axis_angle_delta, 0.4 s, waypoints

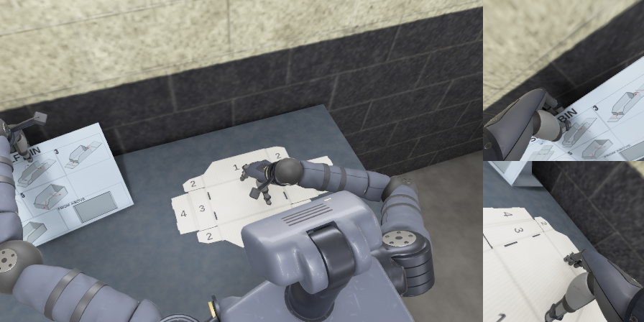R 497 -93 47, 0 0 -100, 94 34 0, 96, tips 15 -12 123, 21 106 124, 4 106 125, -13 107 122, -28 104 102. L 689 493 243, -6 -1 -100, -99 -16 6, 0, tips 15 -39 124, 21 -51 125, 4 -52 125, -12 -54 121, -27 -62 108. Camera -96 170 1069, 56 -20 -80, -34 -94 0

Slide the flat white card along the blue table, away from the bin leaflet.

right position: 0.0 0.0 0.0; thumb: 0.1 -0.1 0.0; middle: 0.0 0.0 0.0
left position: -0.1 0.2 -0.3; rotation: 0.09 -0.97 0.24 0.4; gripper: 0.4; thumb: 0.0 0.4 0.0; index: 0.0 -0.4 0.0; middle: 0.0 -0.4 0.0; ring: 0.0 -0.4 0.0; little: 0.0 -0.4 0.0
